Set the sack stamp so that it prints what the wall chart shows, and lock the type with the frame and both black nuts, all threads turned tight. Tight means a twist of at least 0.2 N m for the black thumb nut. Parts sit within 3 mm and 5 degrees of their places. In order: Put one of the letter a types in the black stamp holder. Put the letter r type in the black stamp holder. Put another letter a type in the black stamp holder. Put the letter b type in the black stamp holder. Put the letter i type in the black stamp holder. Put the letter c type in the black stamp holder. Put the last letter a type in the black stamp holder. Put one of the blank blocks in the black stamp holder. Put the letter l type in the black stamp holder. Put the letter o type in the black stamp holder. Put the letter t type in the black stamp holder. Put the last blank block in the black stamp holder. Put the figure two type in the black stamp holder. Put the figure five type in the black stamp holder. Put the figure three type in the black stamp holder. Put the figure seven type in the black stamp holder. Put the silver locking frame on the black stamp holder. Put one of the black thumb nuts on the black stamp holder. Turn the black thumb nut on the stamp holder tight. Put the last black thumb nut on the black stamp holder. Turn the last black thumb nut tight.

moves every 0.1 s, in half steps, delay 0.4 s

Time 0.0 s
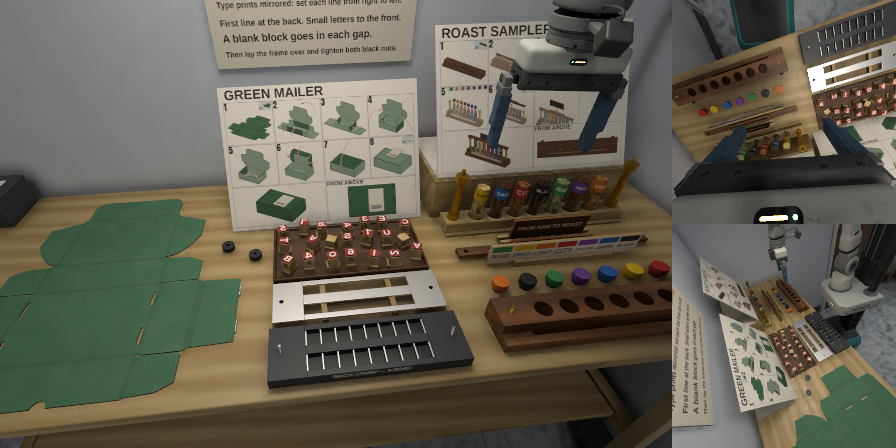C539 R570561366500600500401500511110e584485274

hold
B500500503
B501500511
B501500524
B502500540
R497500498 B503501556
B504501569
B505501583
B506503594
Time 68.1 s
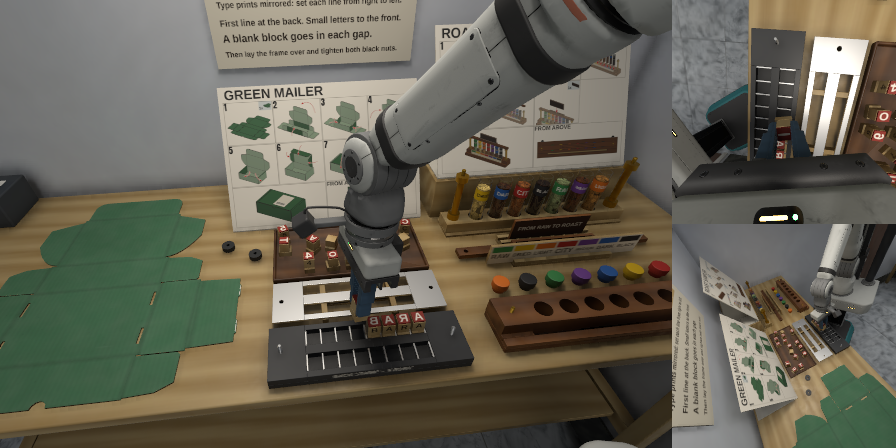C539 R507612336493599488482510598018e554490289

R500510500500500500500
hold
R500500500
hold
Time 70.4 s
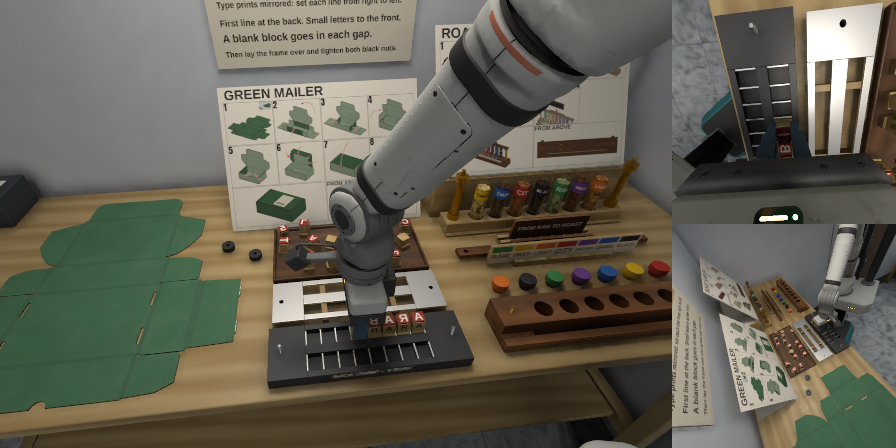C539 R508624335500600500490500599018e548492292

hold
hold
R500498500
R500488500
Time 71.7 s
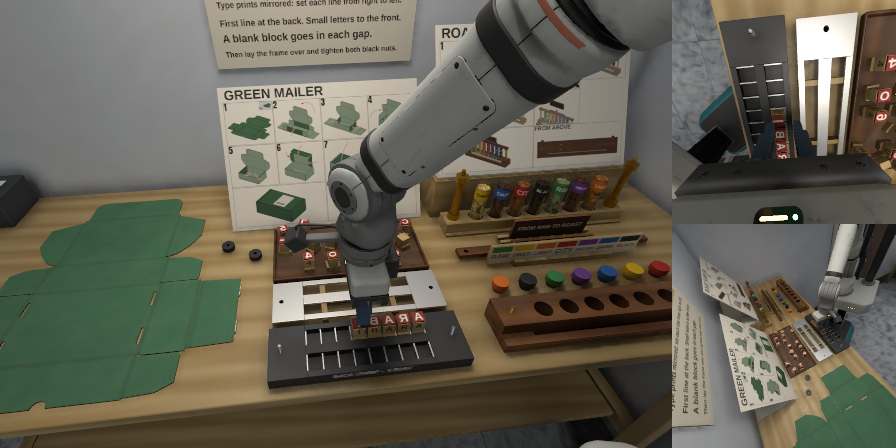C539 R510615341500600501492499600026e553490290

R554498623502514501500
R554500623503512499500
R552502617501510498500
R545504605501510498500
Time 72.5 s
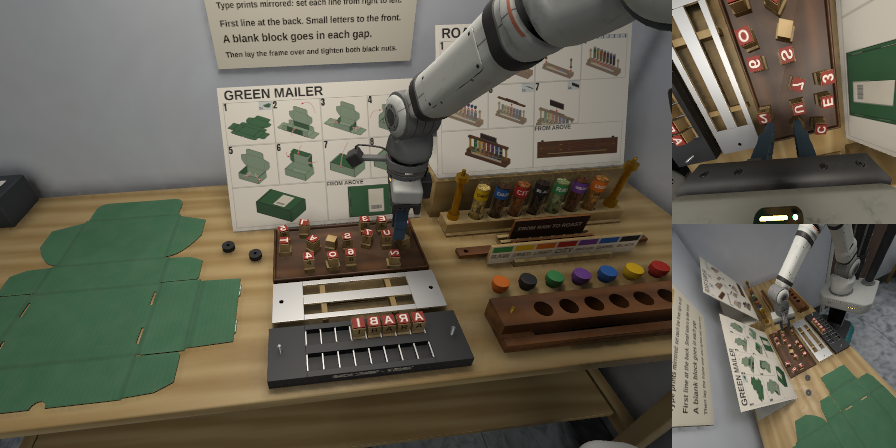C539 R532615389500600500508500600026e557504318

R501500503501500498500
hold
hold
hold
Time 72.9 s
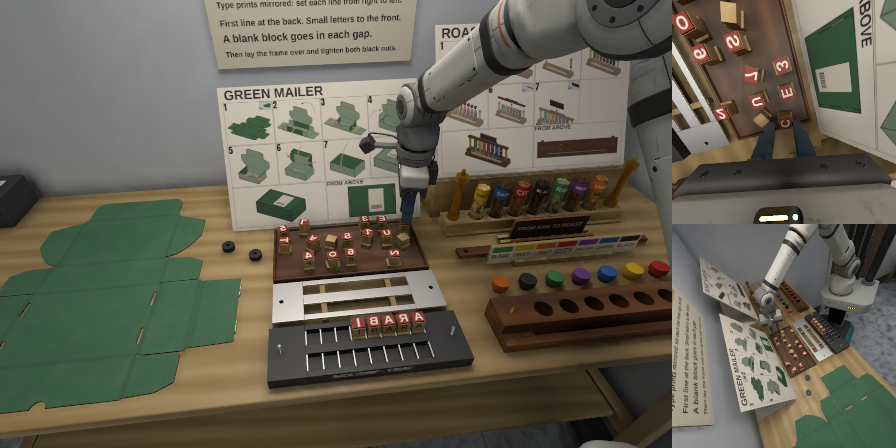C539 R536618399499600500510500599026e558507323

R498520499
R498540499
R500542500
R501528498
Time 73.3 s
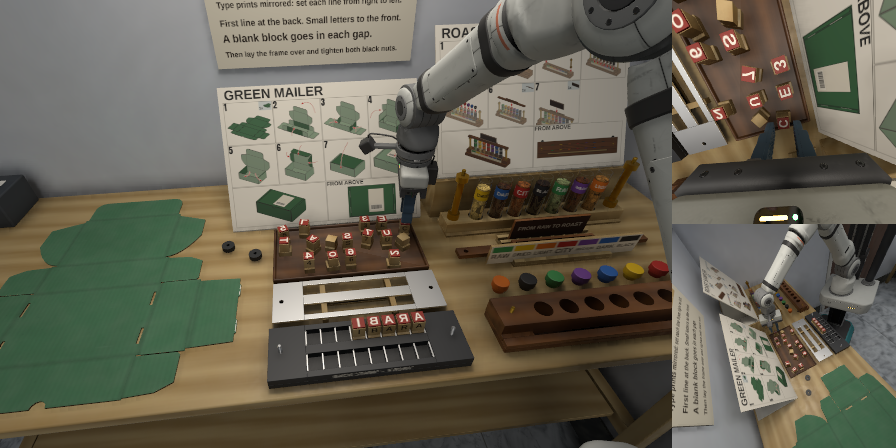C539 R536618399500600500510500599026e558508323

R501512498
R500504500
hold
R500500500500500500474
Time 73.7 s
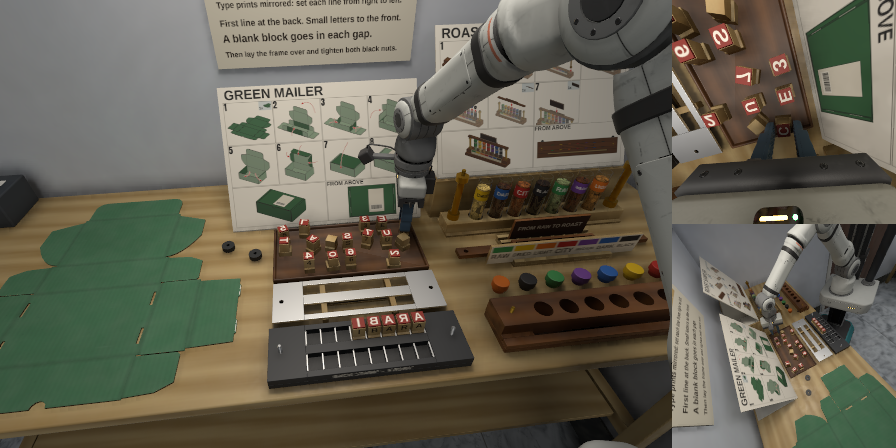C539 R535625399500600500510500599026e557510326

hold
hold
hold
hold
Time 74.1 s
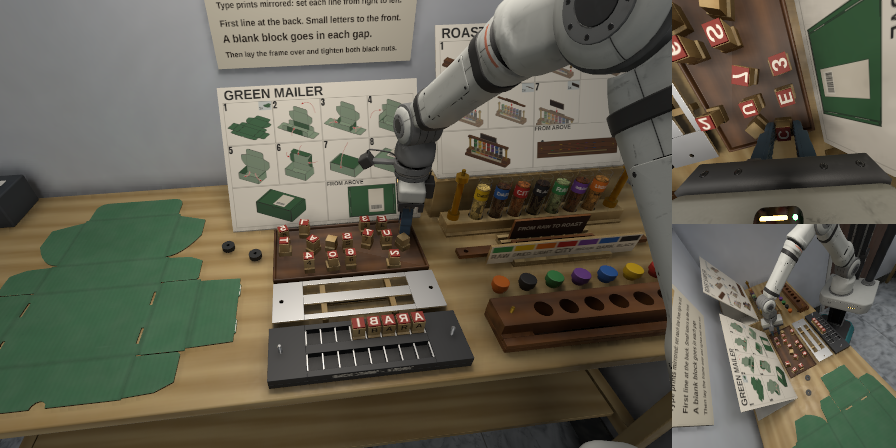C539 R536626399500600500510500599026e557511327

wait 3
R500486500
R500472500
R501450498
R501436496
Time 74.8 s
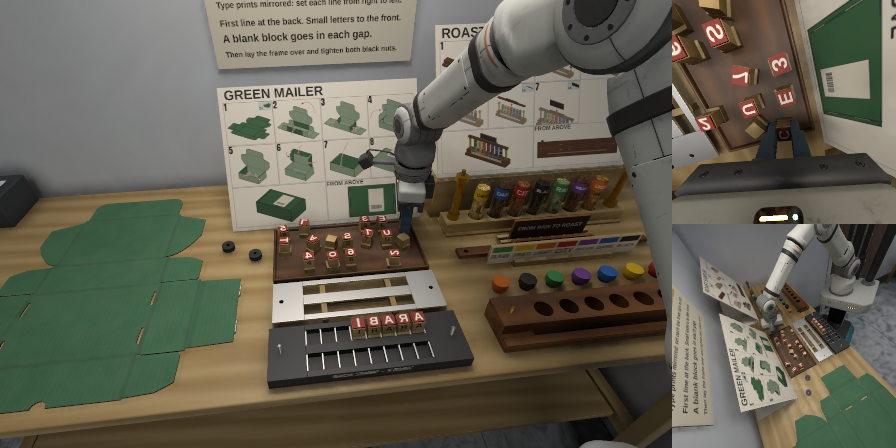C539 R536626399500600500510500599018e557511327

R494444484499498502500
R483464467
R467484442497496501500
R455494419496494502500
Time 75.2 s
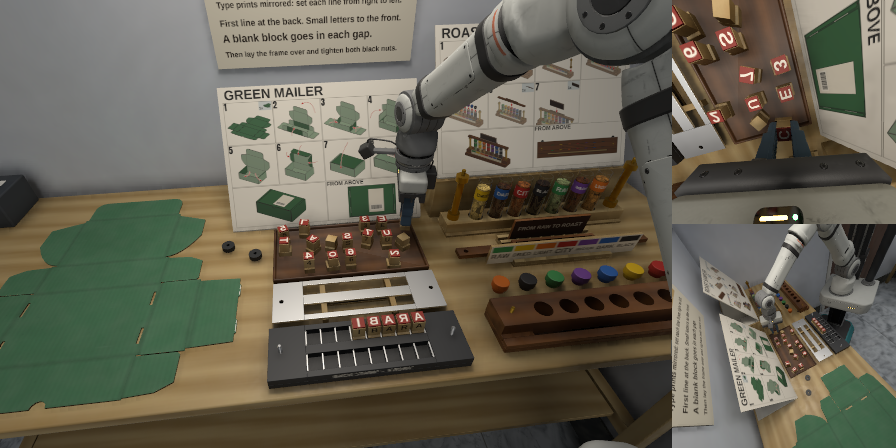C539 R536617398500600500510500599018e558507323

R449498401493490503500
R444500393492490504500
R441500388492488504500
R441500388491486506500
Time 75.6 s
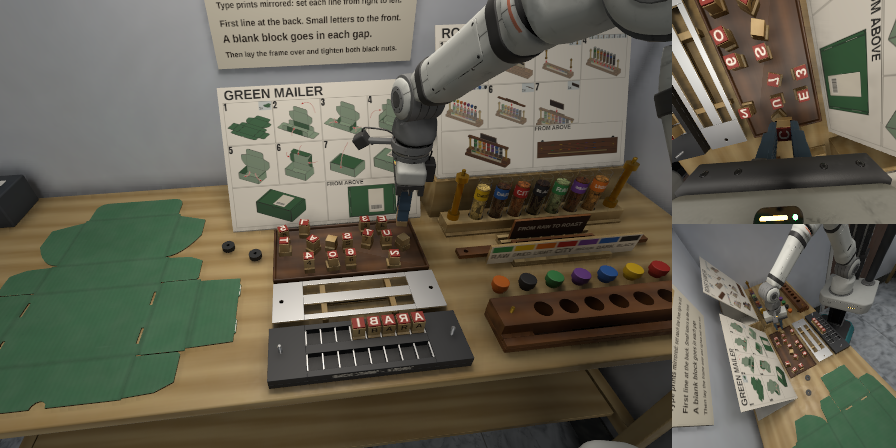C539 R529612387499600499508501600018e557501314

R441500388493488507500
R442500389493490507500
R444498393494490506500
R448500402495492504500
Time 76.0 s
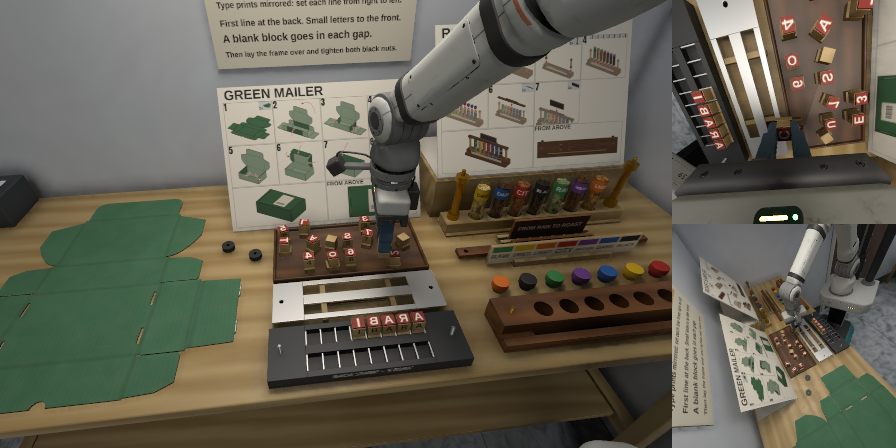C539 R517612364496600494499506600018e554495303

R459502424496494502500
R471508447496496502500
R485520473
R493534488
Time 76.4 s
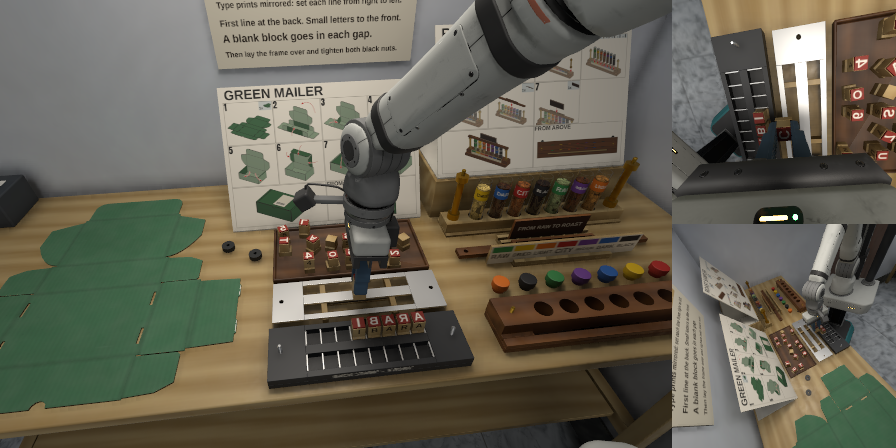C539 R506612342493599490491509599018e552491292

R497532498
R500522500
hold
hold
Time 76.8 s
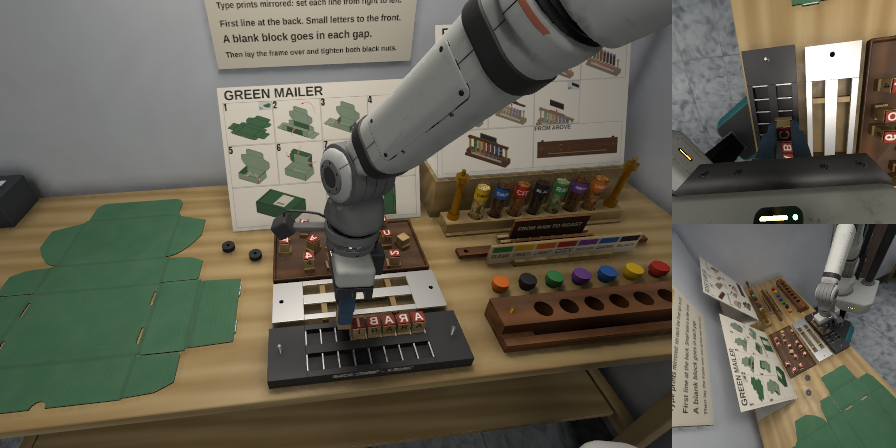C539 R502616335493599488490511599018e550492291

R500500500
hold
hold
hold
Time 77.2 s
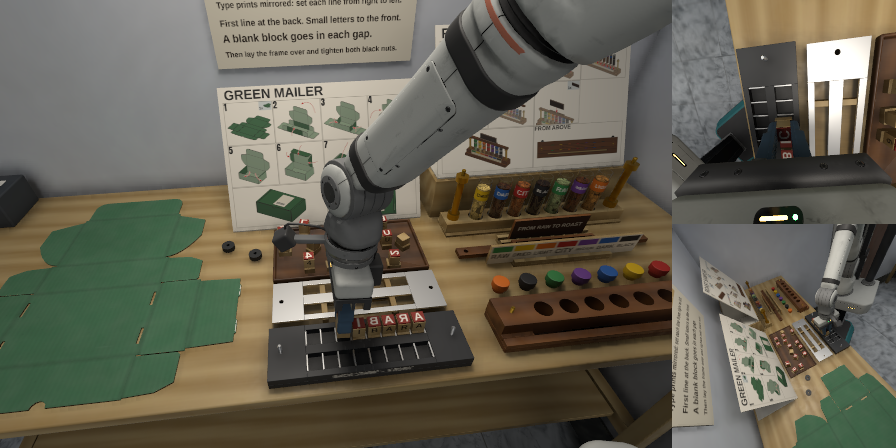C539 R502619335493599488490511599018e548492293

R500502500
R500506500
R502510501
R502510501
R502506501
R502504504
R505504503
R503506502504500498500
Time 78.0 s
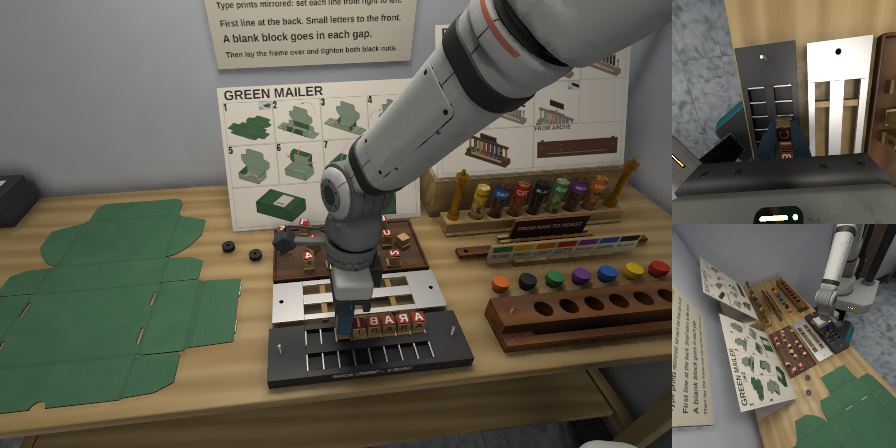C539 R502620335493599488490511599018e548493294

R500506500509500494500
R501510498513500492500
R501512498513500492500
R501510498512500493500
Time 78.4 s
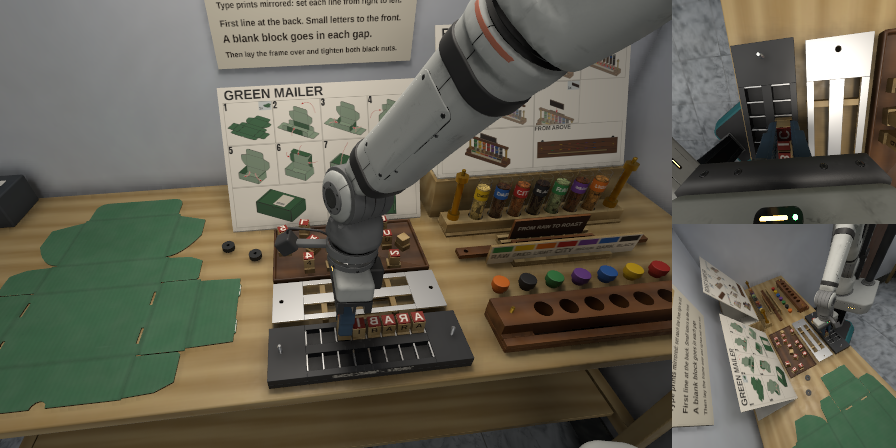C539 R502621335492599488490511599018e547493294

R501508498510500492500
hold
hold
hold
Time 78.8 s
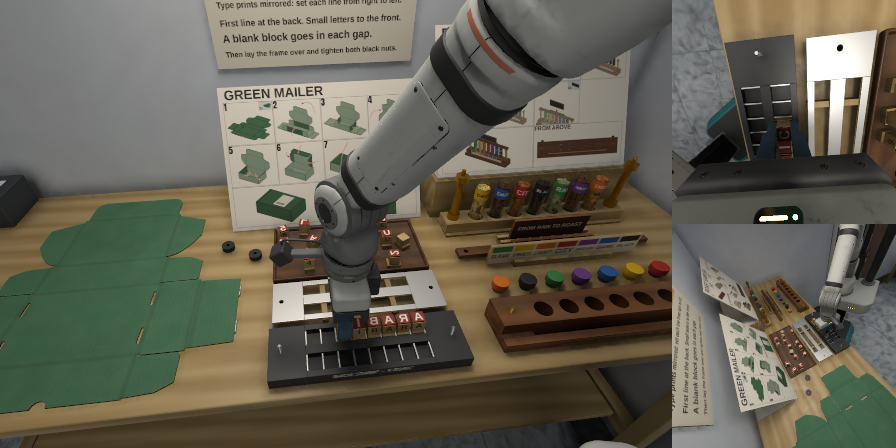C539 R502623335497600497490503599018e545493292

R500502500500500500510
R500502500500500500509
hold
hold
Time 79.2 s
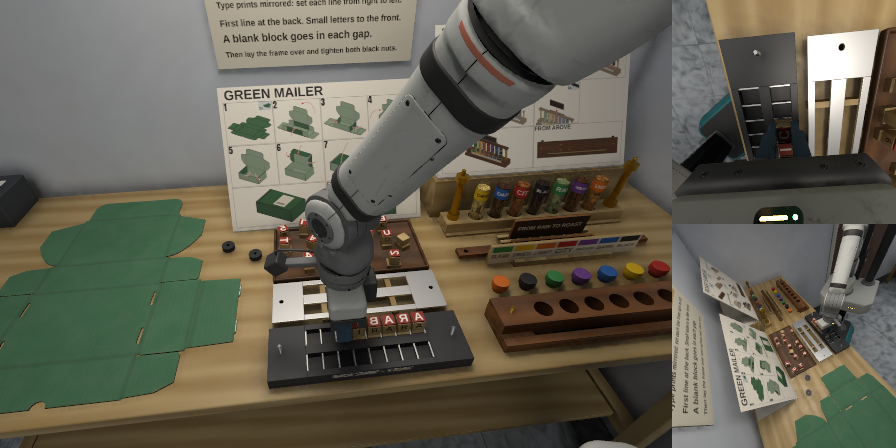C539 R502624335500600500490500599018e545493292

R500494500
R500482500
R500468500500498500500
R499458504500492500500
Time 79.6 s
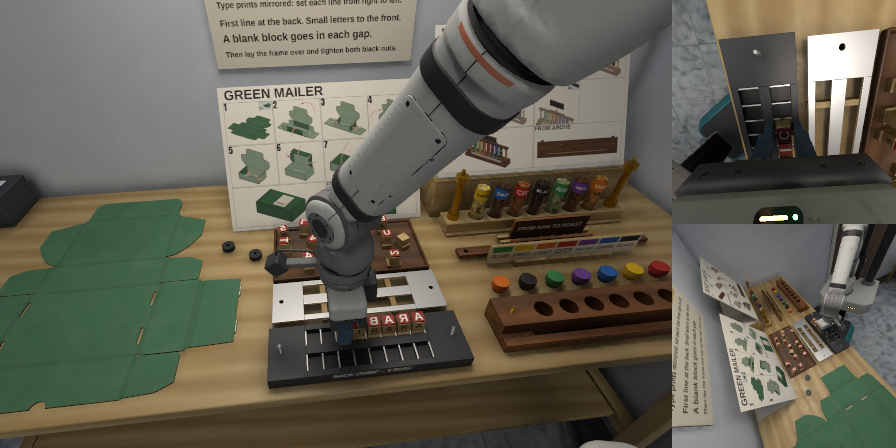C539 R502624335500600500490500599027e545494292

R498458513500480500500
R493474529500456500500
R487492544500430500500
R481500564500408500500
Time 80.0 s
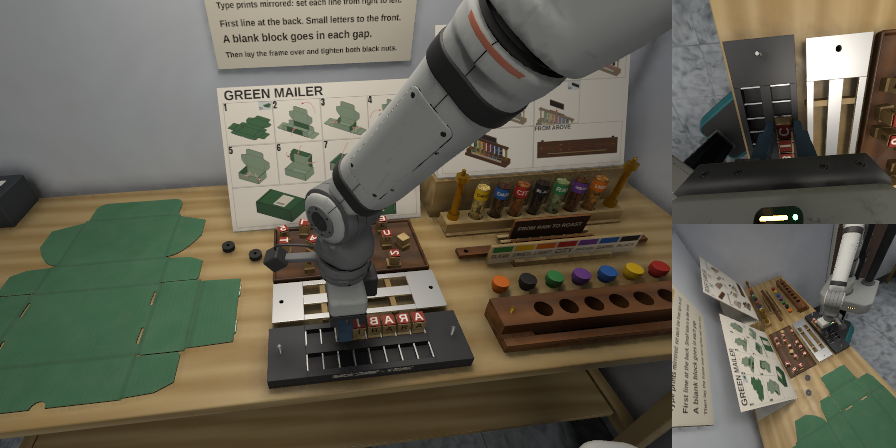C539 R502620335500600500489500599027e548492289

R478500579500396500500
R476498590500390500500
R475500594501390498500
R475500594501390498500
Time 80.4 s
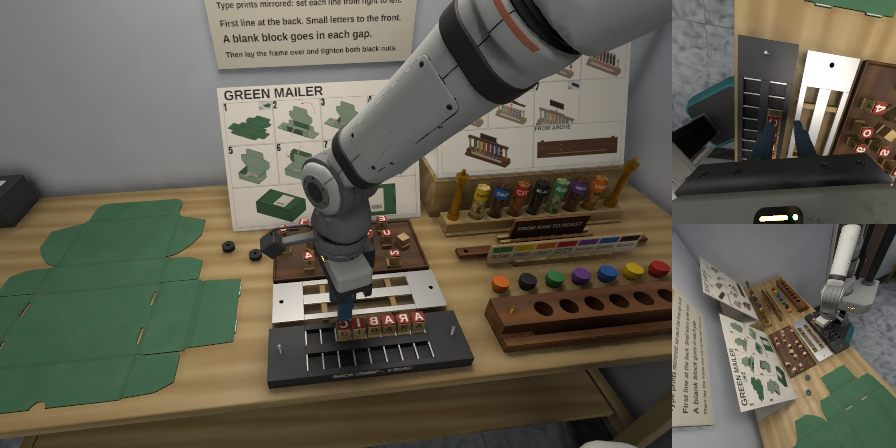C539 R500615342499600500452500588027e547493293

R475500594500388500500
R475498594502388501500
R478500586502392501500
R481504571502400501500
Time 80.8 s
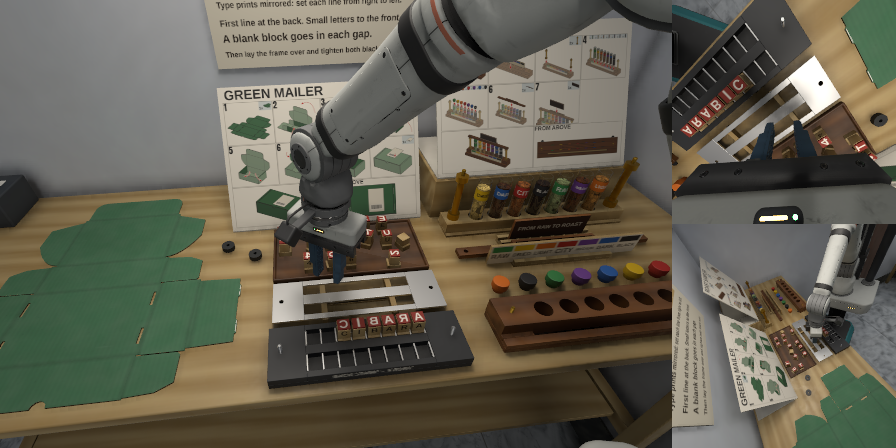C539 R495615361500600500404500528027e541500304

R485508555500416500500
R490512537500440500500
R494514520502464501500
R497508508502484501500
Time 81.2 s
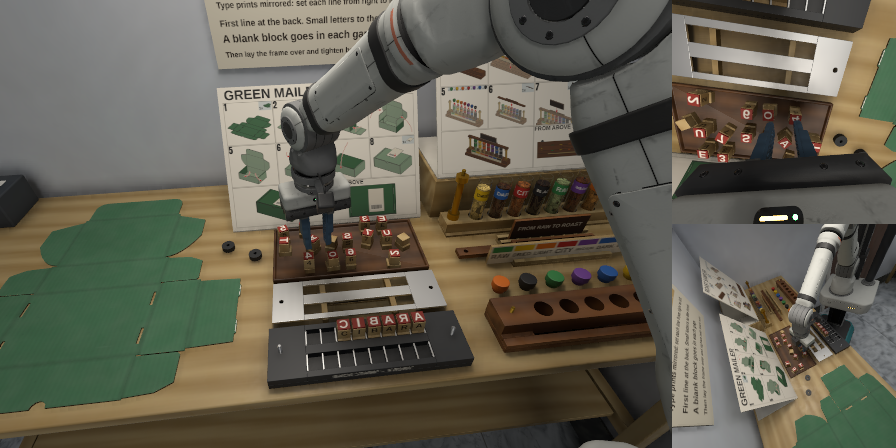C539 R490615379500600500413500451027e537509315

hold
hold
hold
hold
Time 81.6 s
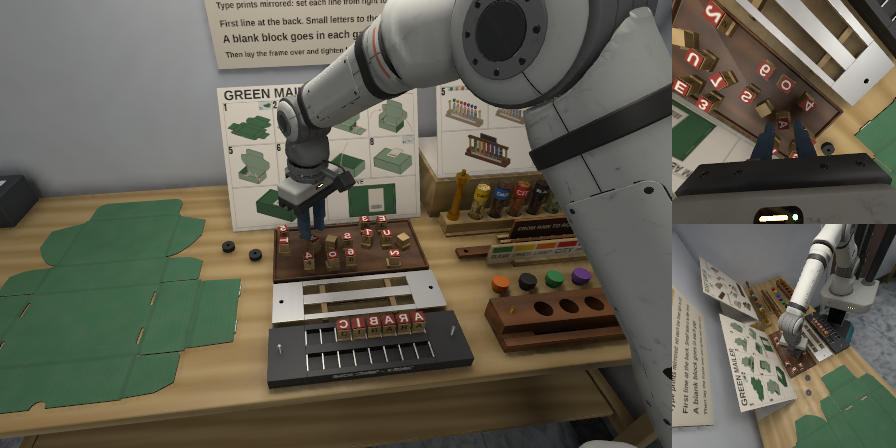C539 R488618386499600500438500422027e535513319

R500522500
R500542500
R500542500
R500526500
R501512498
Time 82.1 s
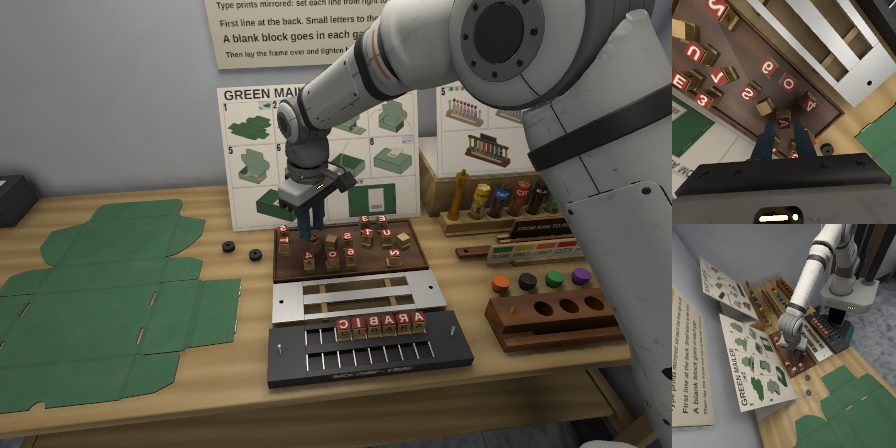C539 R488618386499600500438500422027e535514319

hold
R500500500
R500500500500500500473
hold
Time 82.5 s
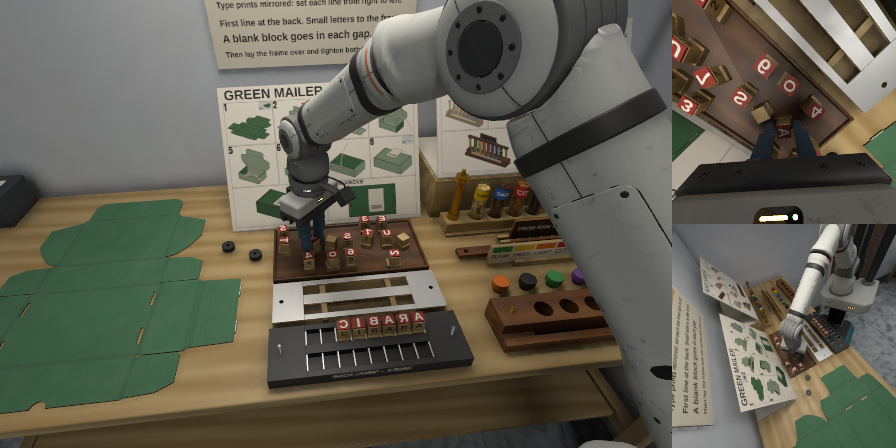C539 R488626386499600500438500422027e534517321

hold
hold
hold
hold
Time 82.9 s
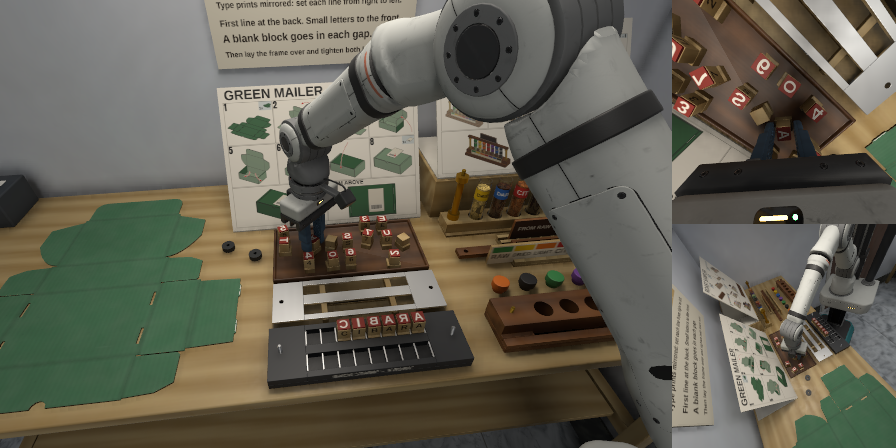C539 R488626386499600500438500422019e533517321

R500484500
R500468500
R501446498
R502436497500504500500
R503444488500520500500
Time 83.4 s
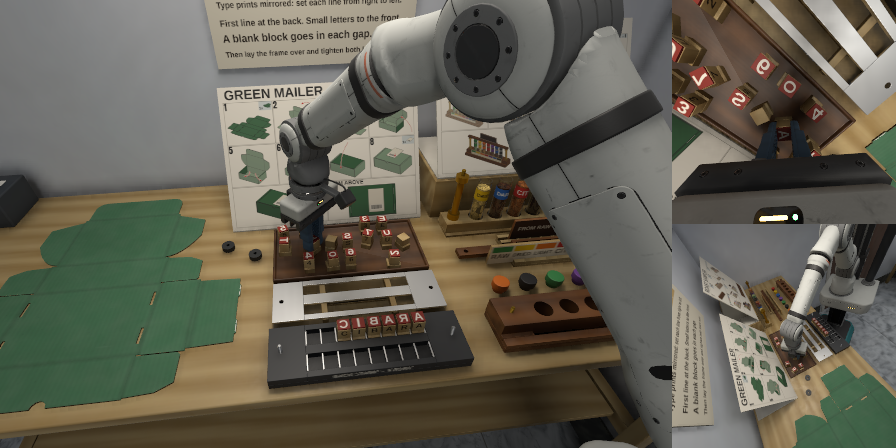C539 R488625386500600500438500422018e534516321

R504466476498540499500
R505486457497566501500
R508496438494590501500
R513498420492604502500
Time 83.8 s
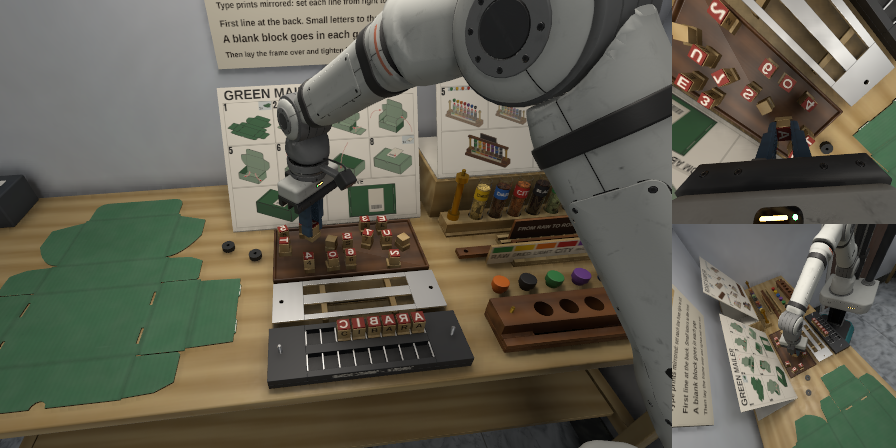C539 R488614385499600500433500425018e536511317

R515500409490610501500
R515500402490612501500
R514500401489612498500
R515500402488612497500
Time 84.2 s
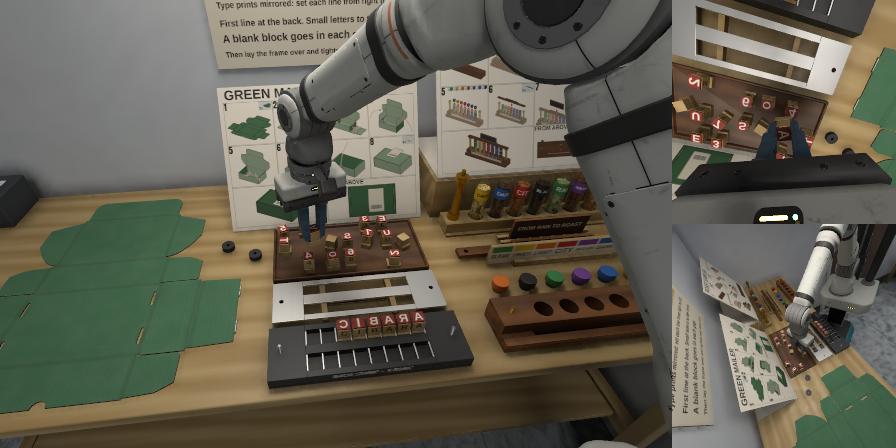C539 R490612373498600497403498476018e539505310

R514500404486612496500
R513498412487610494500
R512500424487604494500
R509502443490584493500
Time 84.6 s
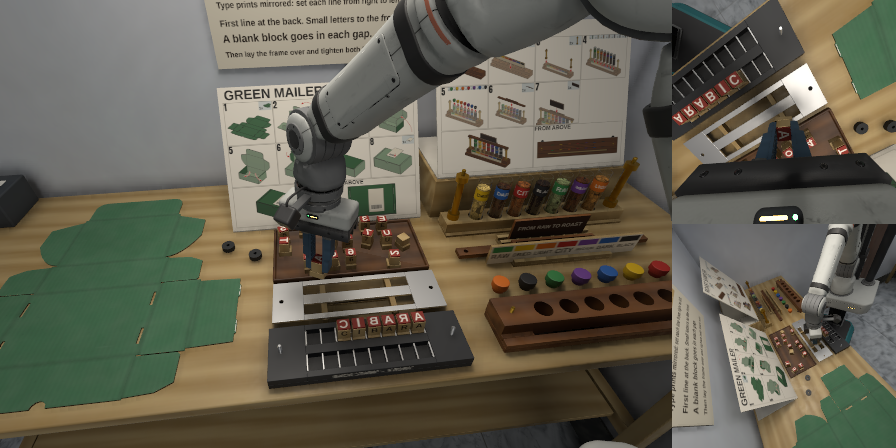C539 R493612353495600493416500554018e544497299

R507506461492560494500
R502520479495534497500
R501534491497514498500
R501534498498504499500
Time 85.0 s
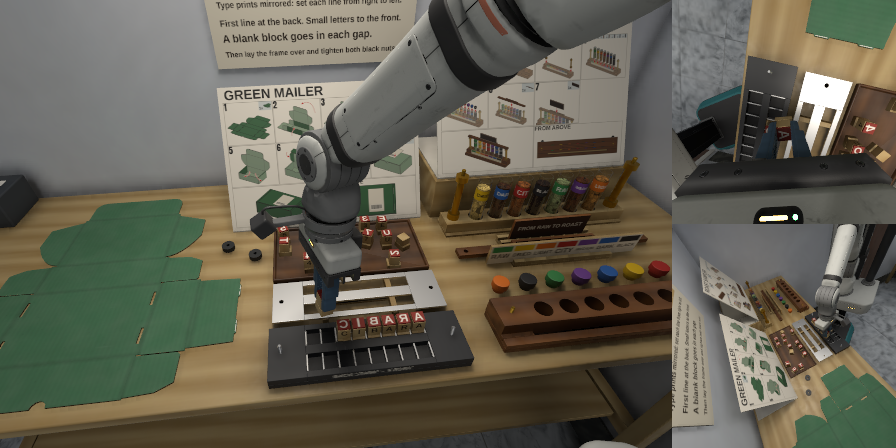C539 R495612337492599489474509596018e548492291

R500524500
hold
R500502500502500501500
hold
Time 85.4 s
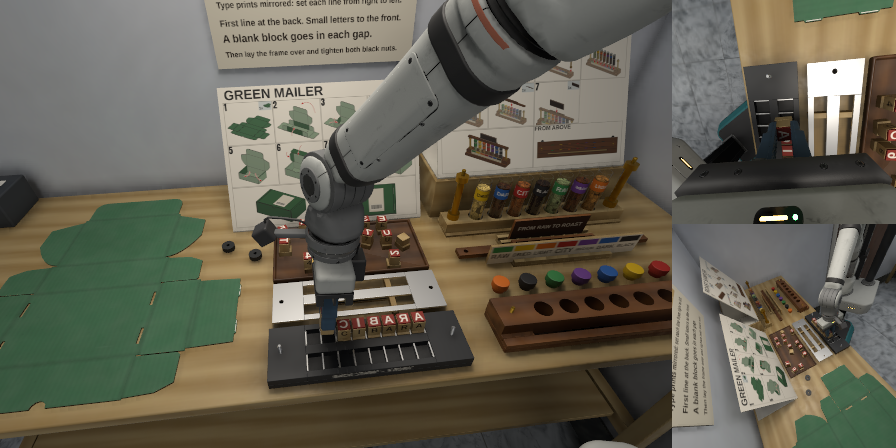C539 R496618334493599487489512599018e546493293

hold
hold
R502502501
R502506501
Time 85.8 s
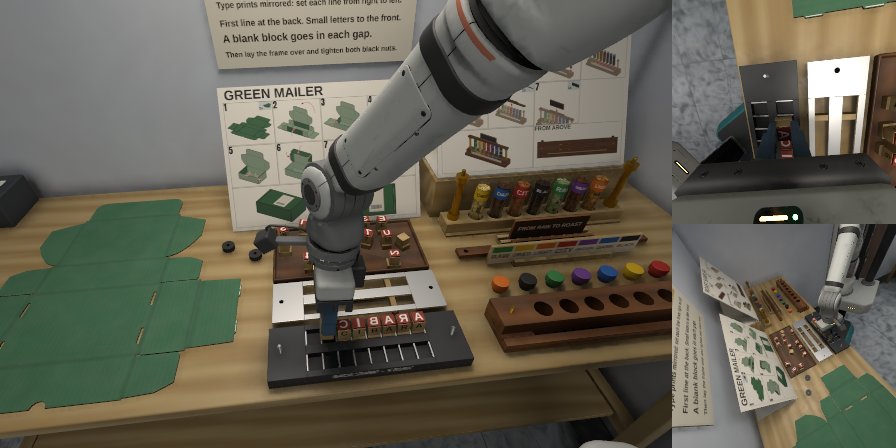C539 R496619334492599488490511599018e545494293

R502510501
R500510500
R501508503
R502504504
R504504505
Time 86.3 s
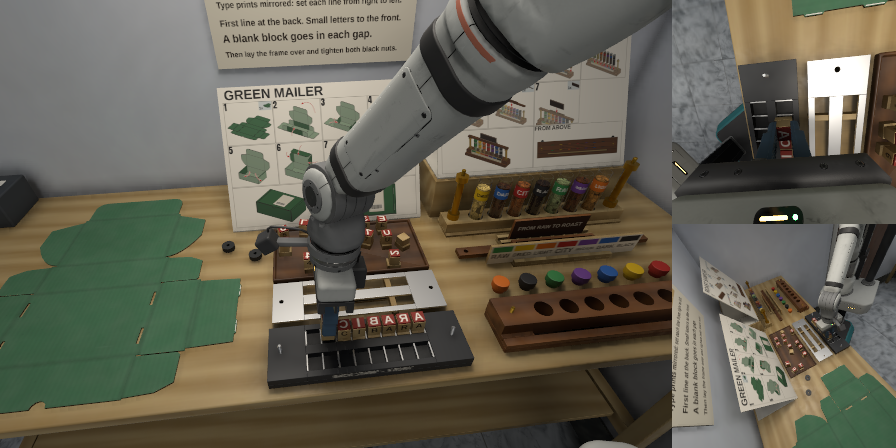C539 R496620334492599488489511599018e545494294

R502504501504500498500
R500508500509500494500
R500510500513500492500
R500510500513500492500
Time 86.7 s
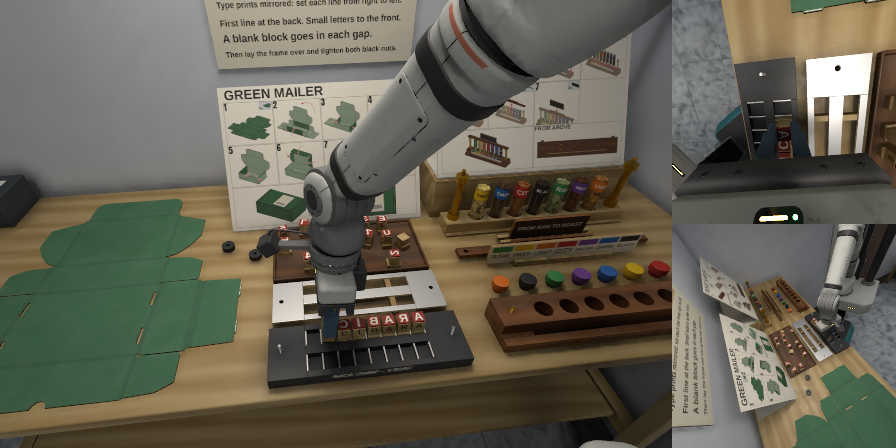C539 R496621335492599488490511599018e544495295

R498510499513500492500
R498510499511500495500
R500504500507500497500
R500502500
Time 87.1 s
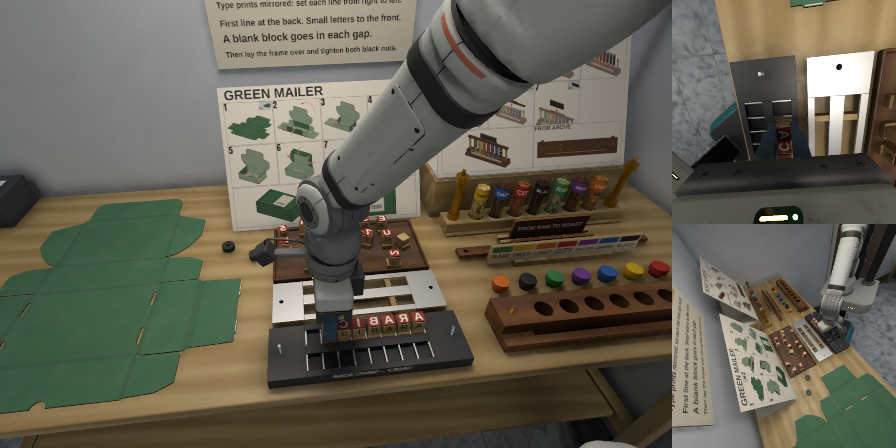C539 R496623334497600495490504599018e543495293

hold
hold
R500500500
hold
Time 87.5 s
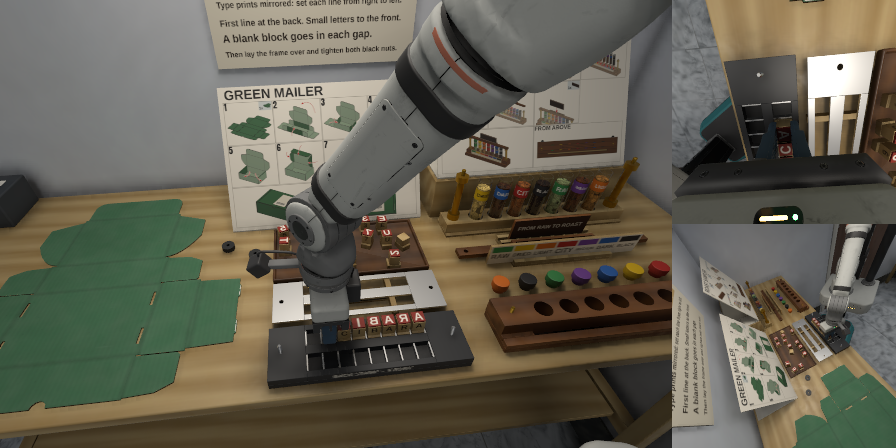C539 R496624334500600500490500599018e542495292

hold
hold
R500500500500500500510
R500500500500500500509
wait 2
R500496500
R500482500
R501468503
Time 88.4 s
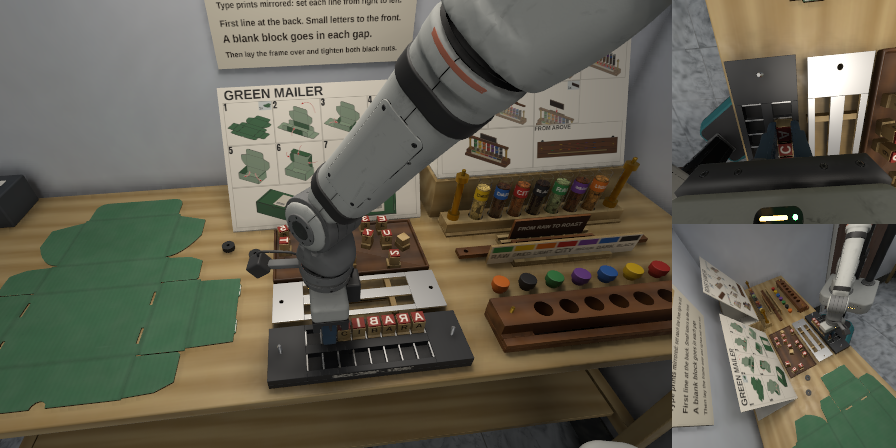C539 R496624334500600500490500599027e542495292

R502458508500502500500
R500458524500504500500
R501474552500510500500
R500492582500516500500
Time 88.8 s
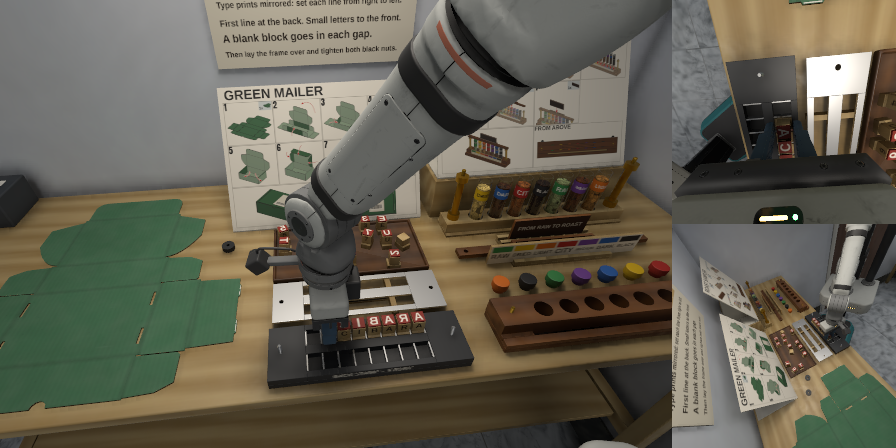C539 R496621334500600500490500599027e543493291

R501500609500524500500
R502500626500528500500
R503498632500532500500
R503500632500532500500
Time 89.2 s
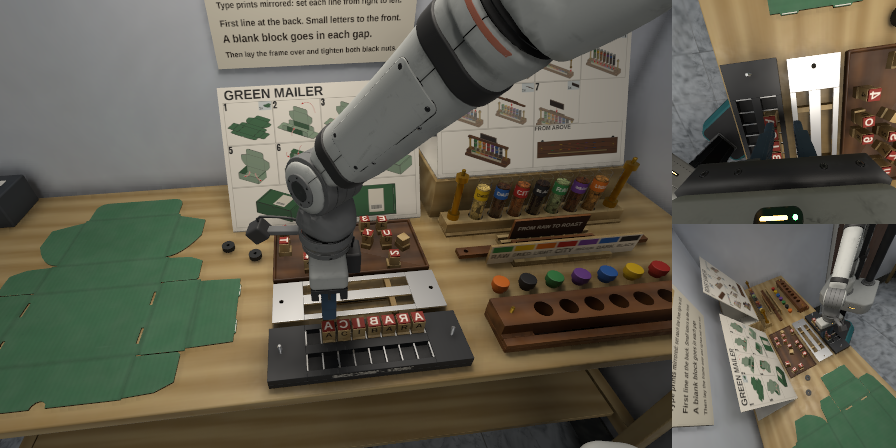C539 R496615344500600500497500600027e545494293

R502504622500528500500
R503508603503520499500
R501512573503514499500
R500514543503508499500
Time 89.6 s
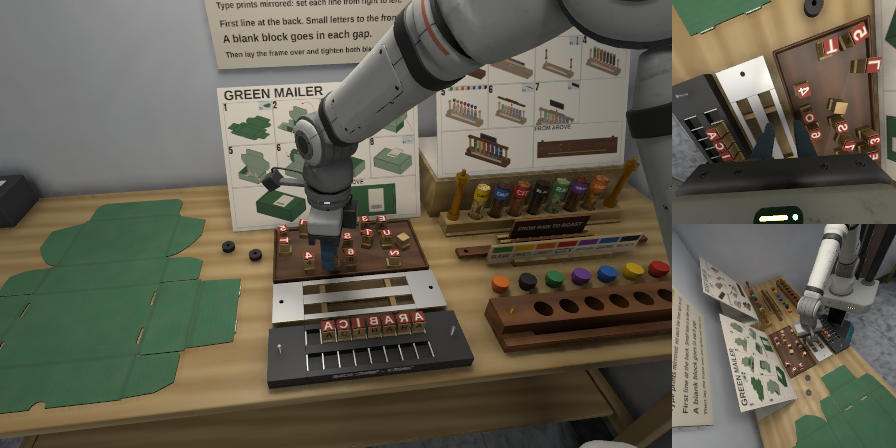C539 R497615371499600499519501598027e542503309

hold
R499502504
hold
hold
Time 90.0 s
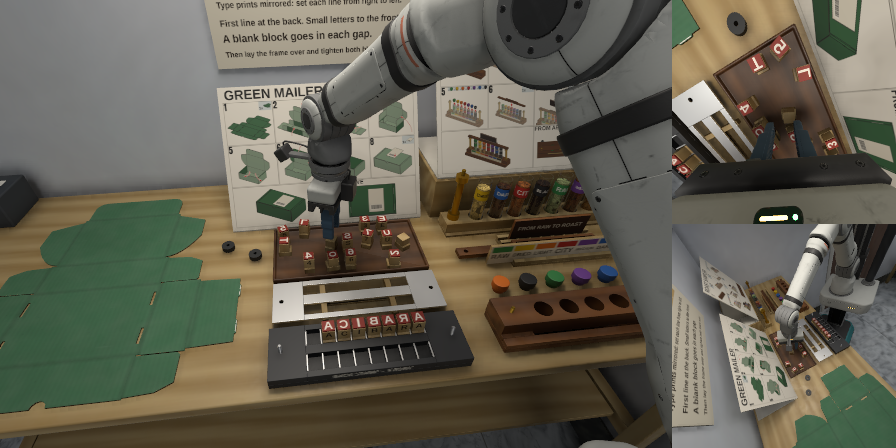C539 R497618388500600500530500595027e540511319

hold
hold
R500522500
R500542500
R500542500
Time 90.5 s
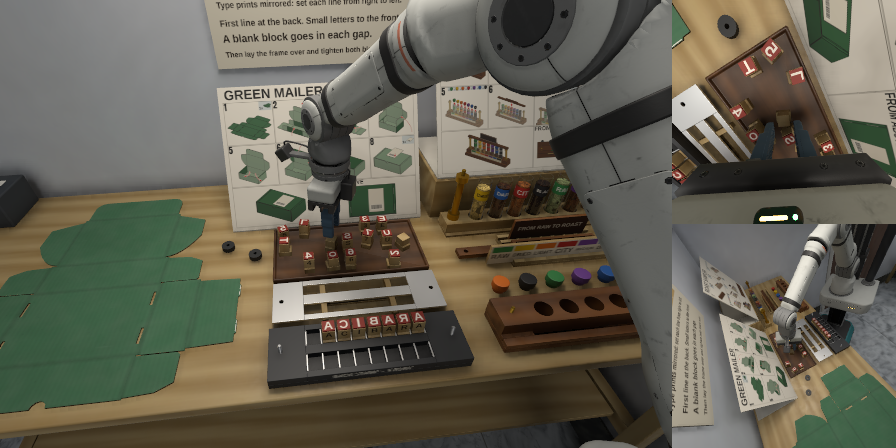C539 R497618389500600500530500595027e540511319

R500526500
R501512498
hold
R500500500
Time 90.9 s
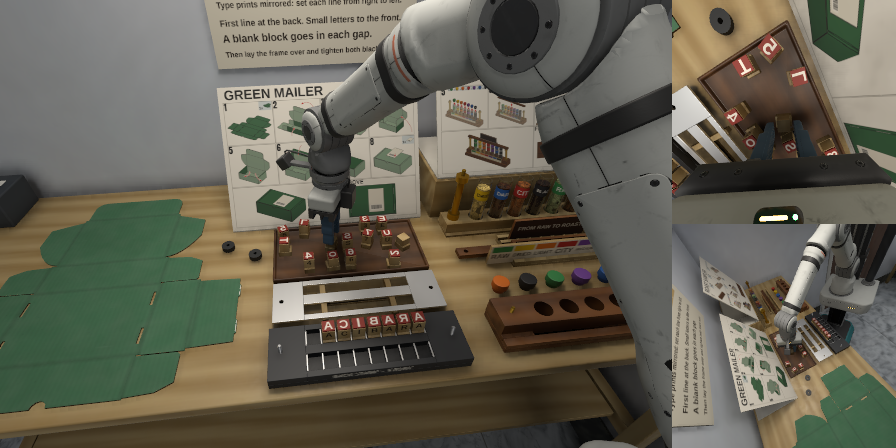C539 R497624389500600500530500595027e538514321

R500500500499502502473
R500500500
R500498500500500500500
hold
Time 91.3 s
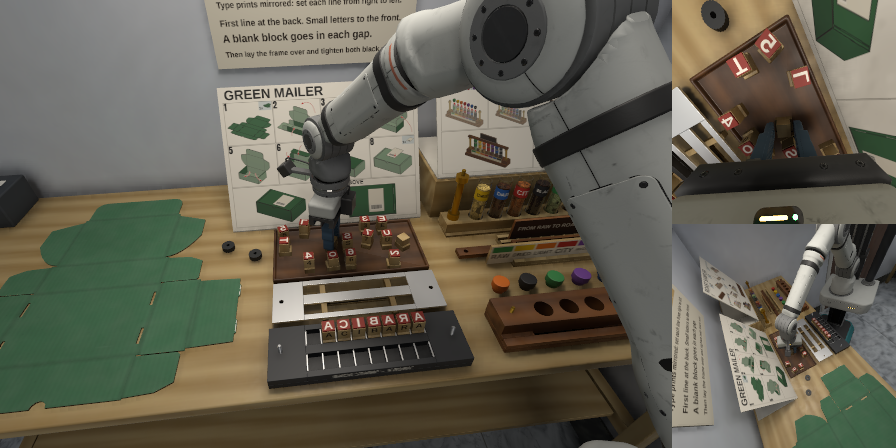C539 R497626388500600501530500595027e538514322

hold
hold
R500486500
R501468498
